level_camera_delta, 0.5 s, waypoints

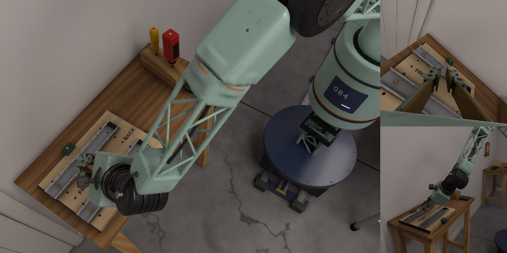R -309 818 338, -62 65 45, 17 -44 88, 16. Base. Camera 907, 0 87 50, 100 0 0

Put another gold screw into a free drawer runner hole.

R582492570526456443500 B500500500
